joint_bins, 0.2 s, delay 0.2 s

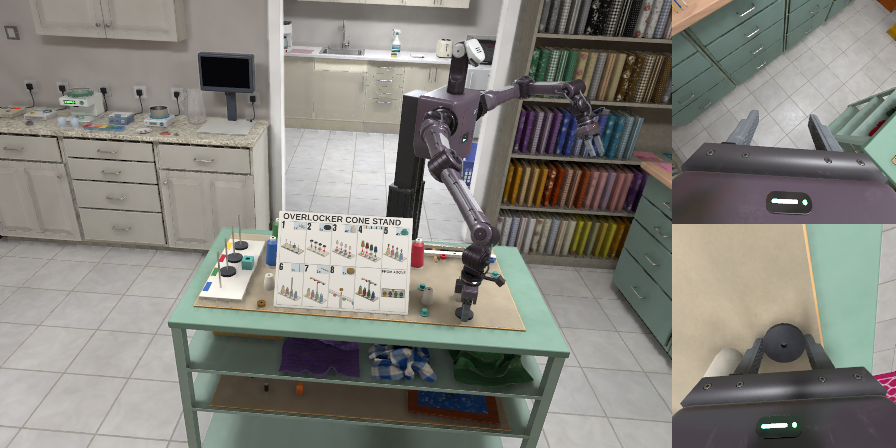R joints 77 60 -121 38 -55 27 -121, 437 -647 820, 0 0 -100, 34 -94 0, 58. L joints 115 65 -100 100 -68 -1 -68, 604 296 1157, 56 -15 -82, -26 -97 0, 71. Torso joints 777. Base. Camera 784 -1983 1808, -48 74 -46, 83 56 4

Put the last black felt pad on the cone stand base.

139 136 128 139 121 121 125 131 128 129 128 129 128 128 128 165 128 128 128 128
